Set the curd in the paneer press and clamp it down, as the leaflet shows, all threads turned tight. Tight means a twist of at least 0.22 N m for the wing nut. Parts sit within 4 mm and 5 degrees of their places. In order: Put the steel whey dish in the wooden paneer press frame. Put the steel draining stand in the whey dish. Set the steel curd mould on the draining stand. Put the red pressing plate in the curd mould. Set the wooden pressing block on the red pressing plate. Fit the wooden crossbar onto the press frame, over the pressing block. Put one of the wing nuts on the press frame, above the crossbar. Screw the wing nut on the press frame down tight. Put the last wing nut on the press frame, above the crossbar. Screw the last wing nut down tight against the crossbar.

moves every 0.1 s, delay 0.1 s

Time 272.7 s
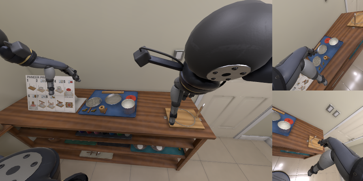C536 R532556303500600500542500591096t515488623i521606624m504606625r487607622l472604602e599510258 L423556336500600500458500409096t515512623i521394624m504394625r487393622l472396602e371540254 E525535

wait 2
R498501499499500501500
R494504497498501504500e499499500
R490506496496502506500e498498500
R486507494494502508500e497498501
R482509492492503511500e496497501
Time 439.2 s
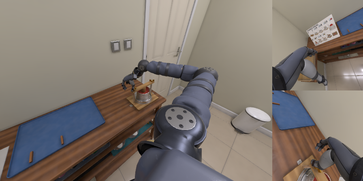C539 R487608386500600500407500538040t518520624i524574626m507574625r490540566l478539560e580557342 L385554164500600500585500448096t515512623i521394624m504394625r487393622l472396602e459539103 E441539

R495500514
R499500516t497505500
R506500515t497503500
R512500512t496501500
R516500507t495499500
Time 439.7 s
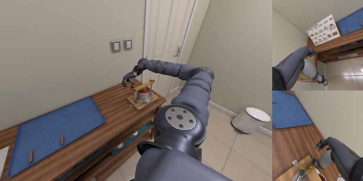C539 R487607393500600500407500538034t518525624i524574626m507574625r490540566l478539560e578557344 L385554164500600500585500448096t515512623i521394624m504394625r487393622l472396602e460539103 E441539

R518501501t495497500e511503492
R518501495t496495501
R514501489t497493501
R508501484t499492501
R501500482t500492501
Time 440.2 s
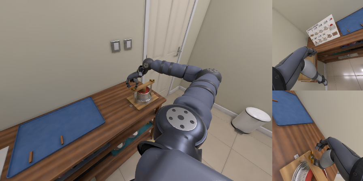C539 R495607391500600500407500538035t512524624i524574626m507574625r490540566l478539560e582557339 L385554164500600500585500448096t515512623i521394624m504394625r487393622l472396602e459539103 E441539

R495500483t502493500
R489500486t504495500
R485500491
R482500499t506500500
R483500506t505503500
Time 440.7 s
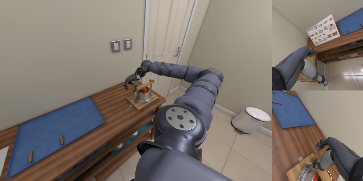C539 R490607384500600500407500538045t512514624i524574626m507574625r490540566l478539560e583557339 L385554164500600500585500448096t515512623i521394624m504394625r487393622l472396602e459539103 E441539

R488500510t505505500
R493500511t504508500
R495500510t502512500
R495500509t499515500
R495500509t496518499
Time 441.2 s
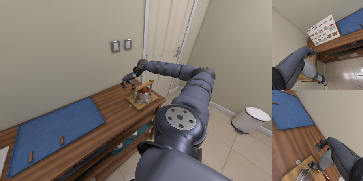C539 R485607389500600500407500538052t521507625i524574626m507574625r490540566l478539560e578557344 L385554164500600500585500448096t515512623i521394624m504394625r487393622l472396602e459539104 E441539

Rt495521499
R496500507t493523498
R496500507t492526497
R496501507t491528496
Rt491530495
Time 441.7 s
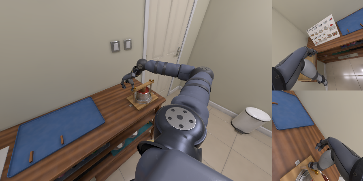C539 R485607390501600499408501538051t522508625i524574626m507574625r490540566l478539560e577557345 L385554164500600500585500448096t515512623i521394624m504394625r487393622l472396602e459539104 E441539

Rt490531495
R495500508t489532494
R495500508t488534493
Rt488535492
Rt487536491
